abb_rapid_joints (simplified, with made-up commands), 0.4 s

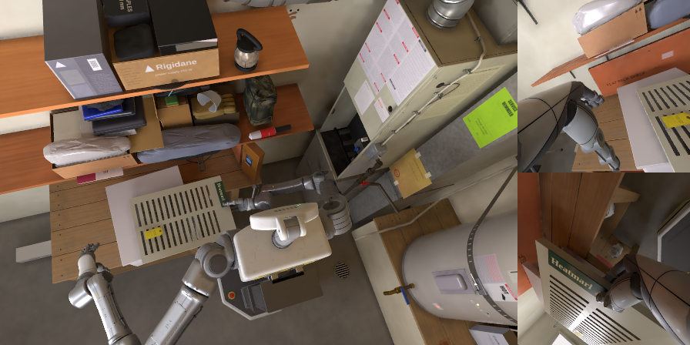R joints 36 28 -90 82 -118 0 -32, 387 123 830, 11 99 9, 17 7 -98, 0, tips 18 47 133, 23 64 133, 9 61 135, -11 59 131. L joints -66 55 46 116 92 -34 -6, 220 702 1060, 20 -14 -97, -94 -32 -15, 104, tips 9 10 133, 25 -112 135, 6 -113 135, -11 -113 131. Torso joints 881. Camera -68 211 2460, 34 -18 -92, -27 -96 9
T_ROB_R: MoveAbsJ [35.7,28.0,-89.7,82.4,-118.2,-0.2,-31.9], v10, fine, tool0;
T_ROB_R: g_MoveTo 0.0;
T_ROB_R: Set_thumb [18.1,47.2,132.9];
T_ROB_R: Set_index [23.4,64.1,133.5];
T_ROB_R: Set_middle [8.7,60.8,134.9];
T_ROB_R: Set_ring [-10.9,58.7,130.5];
T_ROB_L: MoveAbsJ [-66.1,55.4,45.9,115.6,92.5,-33.7,-6.2], v10, fine, tool0;
T_ROB_L: g_MoveTo 103.7;
T_ROB_L: Set_thumb [8.8,9.7,133.2];
T_ROB_L: Set_index [24.9,-112.5,134.8];
T_ROB_L: Set_middle [6.5,-112.6,135.3];
T_ROB_L: Set_ring [-11.3,-113.3,131.3];
Set_torso [881.2];

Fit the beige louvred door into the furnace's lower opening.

T_ROB_R: MoveAbsJ [26.6,29.6,-71.7,94.3,-129.6,21.5,-31.1], v200, fine, tool0;
T_ROB_R: Set_thumb [23.6,87.9,106.6];
T_ROB_R: Set_index [22.4,46.1,126.5];
T_ROB_R: Set_middle [5.7,44.8,126.1];
T_ROB_R: Set_ring [-11.4,52.8,128.6];
T_ROB_L: MoveAbsJ [-66.2,55.3,46.1,115.7,92.7,-33.8,-6.4], v10, fine, tool0;
T_ROB_L: Set_thumb [8.8,9.1,133.6];
Set_torso [880.3];
